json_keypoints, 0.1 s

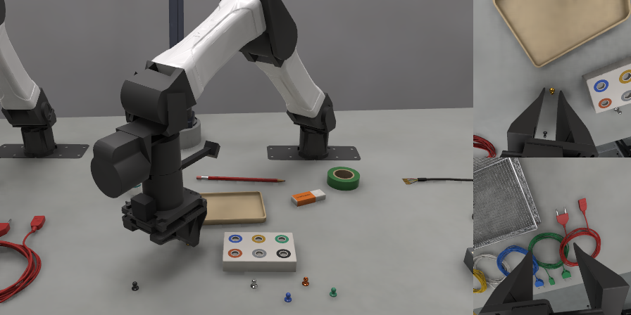R 398 -296 116, -7 3 -100, 2 100 3, 75. L 392 62 16, -1 1 -100, 59 81 1, 26. Camera 1018 147 474, -89 -1 -45, -2 100 0
{"right": {"points": [406.0, -299.7, 235.9, 396.6, -343.0, 114.7, 398.9, -248.1, 117.8]}, "left": {"points": [392.5, 60.4, 135.6, 405.2, 80.5, 15.7, 378.3, 43.2, 15.4]}}

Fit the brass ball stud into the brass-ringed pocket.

{"left": {"points": [392.8, 60.1, 136.4, 399.0, 71.2, 16.5, 385.1, 52.1, 16.3]}}
